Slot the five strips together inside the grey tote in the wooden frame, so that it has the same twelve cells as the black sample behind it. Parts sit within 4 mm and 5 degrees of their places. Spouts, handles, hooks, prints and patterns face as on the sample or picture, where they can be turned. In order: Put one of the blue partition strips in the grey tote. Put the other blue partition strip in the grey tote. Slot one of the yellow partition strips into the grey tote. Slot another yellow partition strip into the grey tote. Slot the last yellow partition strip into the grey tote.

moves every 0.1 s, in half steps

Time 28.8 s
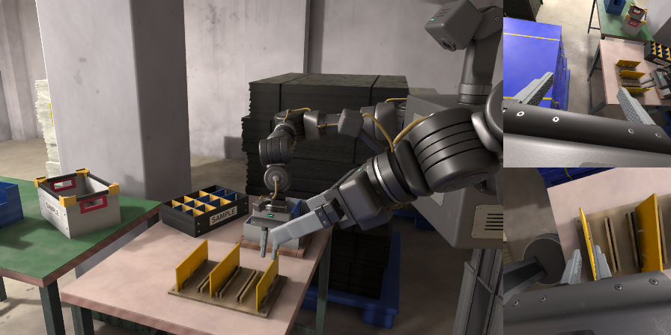C517 R512641491487593466407500535021e533565573 L516560378428556540549501587110e604549313

hold
hold
R499512498
R498526501
R500546500
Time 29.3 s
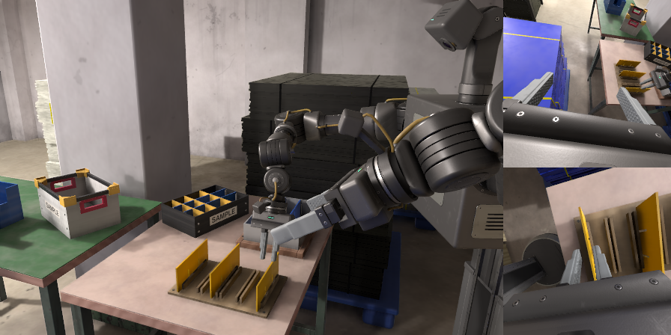C517 R512643491487593466406500535021e533567573 L516560378428556540549501587110e604549313

R498558501499500503500
R500560500
R500552500
R500536500
R500524500
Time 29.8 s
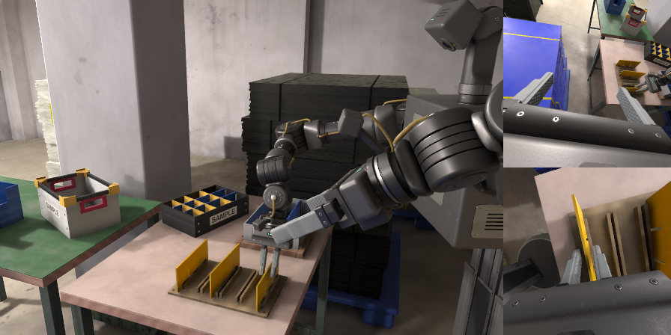C517 R512656491486593466406499535021e535575573 L516560378428556540549501587110e604549313

hold
hold
hold
R501500502500500500479
hold
hold
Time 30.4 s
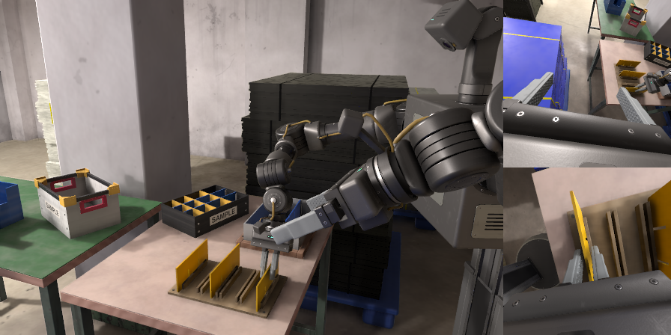C517 R512657491486593466406499535009e535576573 L516560378428556540549501587110e604549313

hold
hold
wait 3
R500484500
R500464500
R499430498
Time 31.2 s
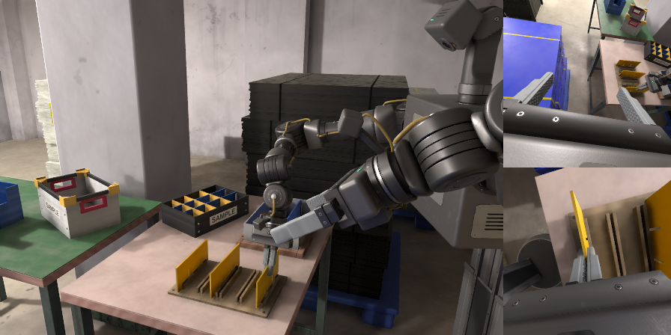C517 R512653491486593466406499535003e535575573 L516560378428556540549501587110e604549313

R500406500
R501390506502506499500e489422505
R503394518502512499500e495418515
R508418549501524497500
R514448579499534498500
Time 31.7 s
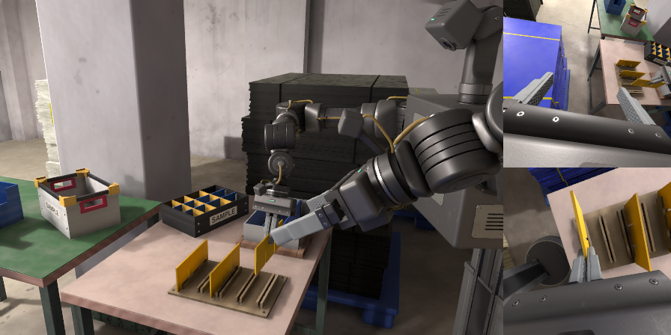C517 R513630497483593468411499545003e534558577 L516560378428556540549501587110e605549313

R516470604499540498500
R516482610500542500500
R518490610502542499500
R518494608502542499500
R518496608502540499500
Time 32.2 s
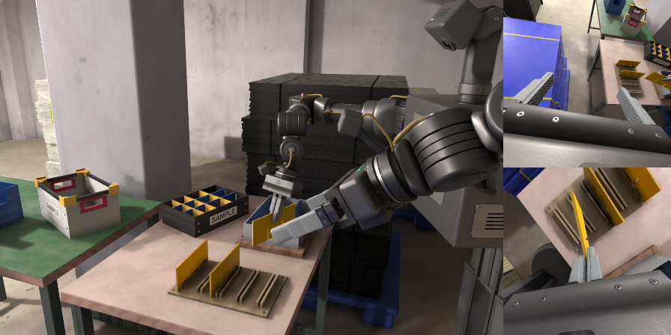C517 R517627523474593476431500573003e546555596 L516560378428556540549501587110e605549313

R518498610502540499500e565486570
R519500611502542499500e568486567
R519500611501542497500e572474563
R520500609501540497500e573480560
R518498610500542500500e576486557
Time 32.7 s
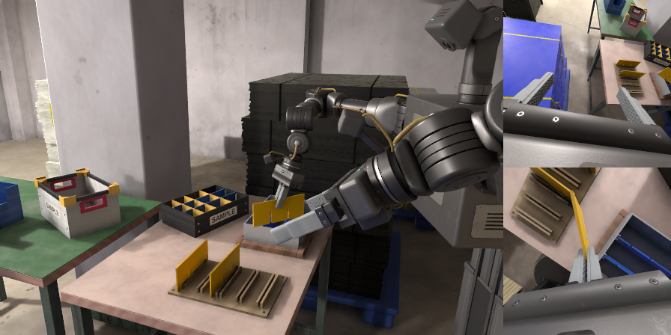C517 R522626549468594486460500592003e563551613 L516560378428556540549501587110e605549313

R519500607500540500500e582496554
R521500611502542499500
R521502611501542497500
R519502611501542497500
R520504609500540500500
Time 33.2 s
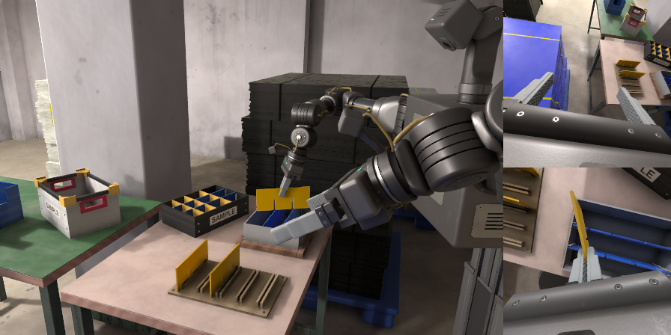C517 R527627575466594498493500600003e583551624 L516560378428556540549501587110e605549313

R520504609500542500500
R523506610500542500500
R519510607501540497500
R518516599502538499500
R516520584502534499500
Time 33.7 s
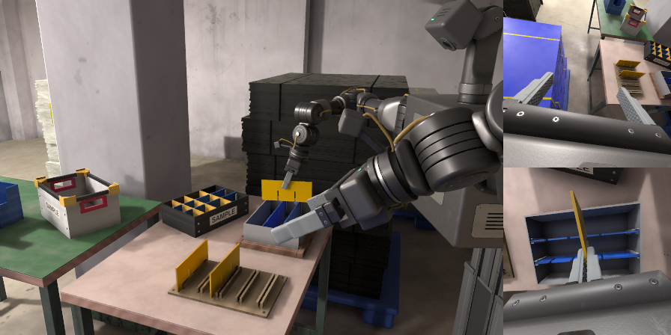C517 R532629600468594509526500597003e600553630 L516560378428556540549501587110e605549313

R512520558500524500500
R508520534500516500500
hold
R502506504
hold
hold
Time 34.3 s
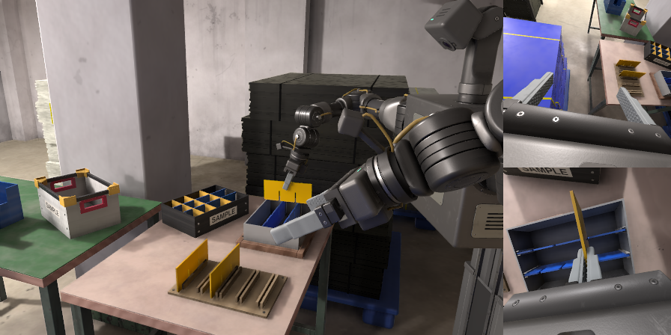C517 R533632607469594512535500594003e604554630 L516560378428556540549501587110e605549313

hold
R497512499
R493526499
R496530500
R497524499
R498516501
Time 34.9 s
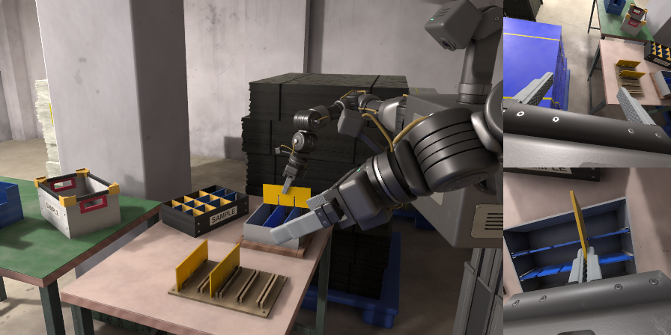C517 R532637607469594512535500594003e603555630 L516560378428556540549501587110e605549313

R498512501
R498512501
R500518500
R502532499502500504500
R504546498502500506500
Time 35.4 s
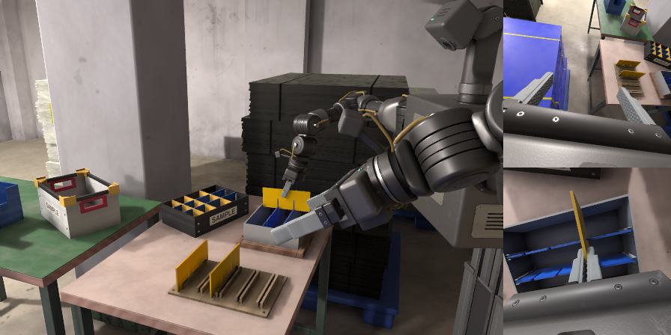C517 R532641607468594512535500594003e602556630 L516560378428556540549501587110e605549313

R504560498
R504568498500500504500
R502566499
R502558499e486508497
R501544502e486506497
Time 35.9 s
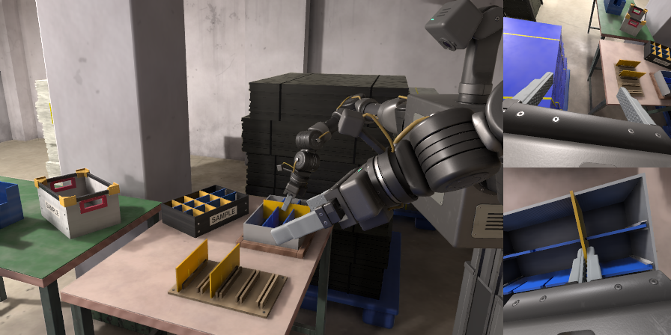C517 R533655606465593513536500593003e601560630 L516560378428556540549501587110e605549313

R501530502
R500518500
R500508500
hold
hold
R501504502500498500518
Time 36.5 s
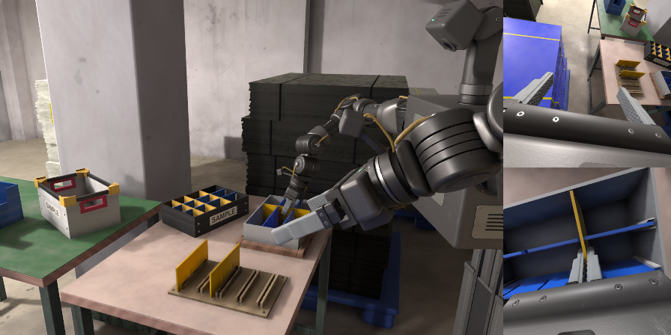C517 R532658606465593513536500593003e599560629 L516560378428556540549501587110e604549313

R501502502
hold
R500500500
hold
hold
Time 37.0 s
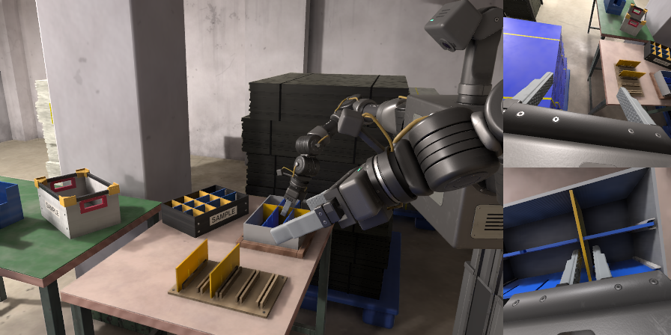C517 R533658606465593513535500594021e599560629 L516560378428556540549501587110e604549313

hold
R500500500
hold
hold
R500482500
R500460500
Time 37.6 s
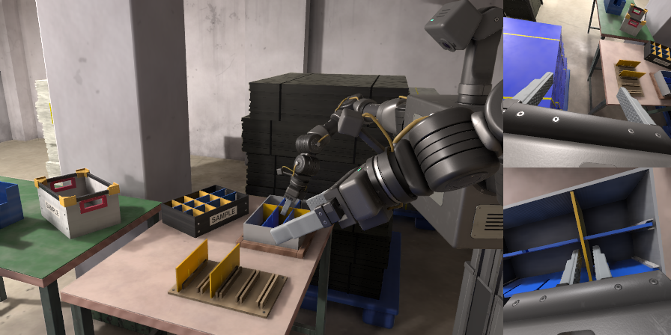C517 R532656606465593513535500594021e600560629 L516560378428556540549501587110e604549313

R498428494500494500500
R493406483500486500500
R477410456500474500500
R461430428500464500500
R448456403500456500500
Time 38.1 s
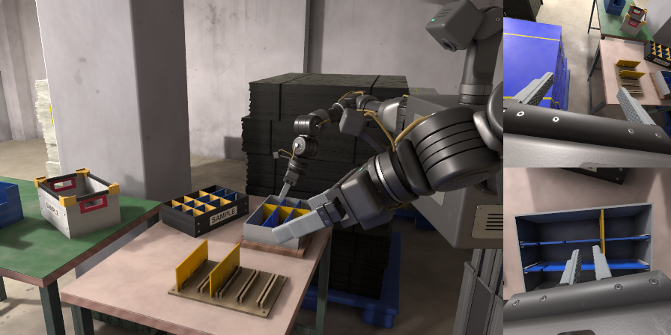C517 R528638597463593506517500599021e600556630 L516560378428556540549501587110e604549313

R444472398500456500500
R444484393500456500500e411490470
R447488395500456500500
R448492394500456500500
R448496394500456500500
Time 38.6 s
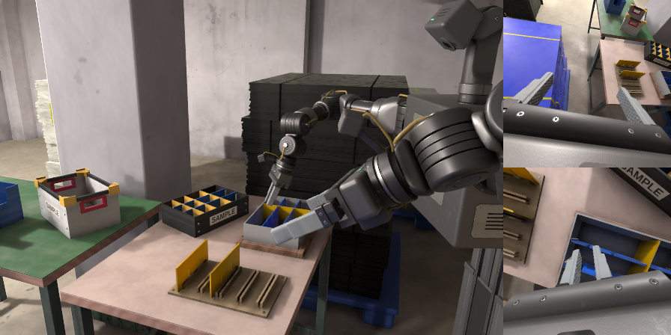C517 R514634571463593493480500598021e580554623 L516560378428556540549501587110e604549313

R446498393500456500500
R444500393498458501500
R446500393498456501500
R448500394498456501500
R448498394499456503500e423496431
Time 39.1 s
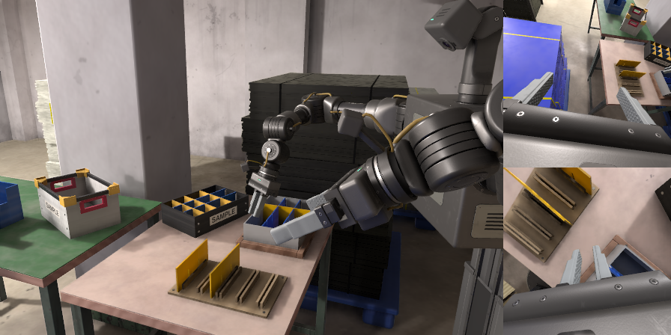C517 R501634546468593479446500584021e559555610 L516560378428556540549501587110e604549313

R448500392499456503500
R448502394501458502500
R449504396500458500500
R449506396498456501500
R450510397498456501500
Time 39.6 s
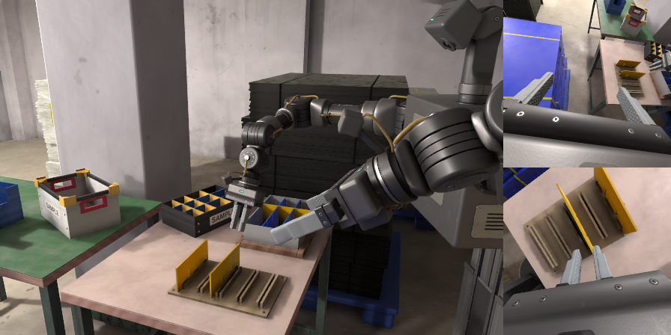C517 R488635520477592469420500559021e542555591 L516560378428556540549501587110e604549313

R453516405498460501500
R460520417500464500500
R474524444498474501500
R486522467499484503500
R494516492501492502500
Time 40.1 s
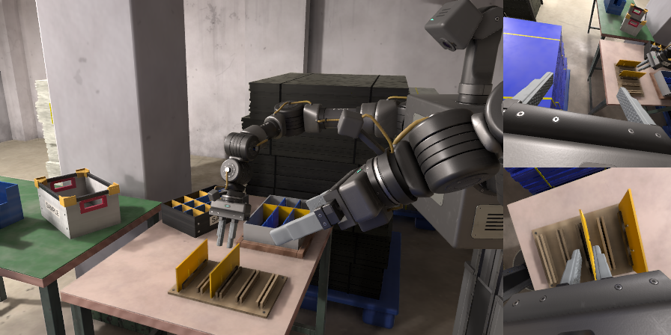C517 R481641505485592464408500539021e533558574 L516560378428556540549501587110e604549313

R497504499
R501500502500500500500
hold
hold
R500512500
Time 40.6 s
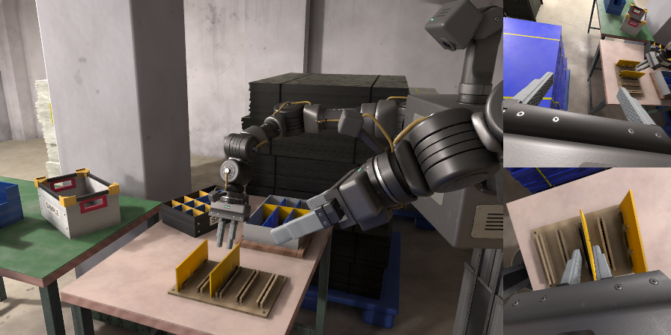C517 R481641505485592464408500539021e532559573 L516560378428556540549501587110e605549313

R500526500
R500546500
R500560500
R501562502
R503552501
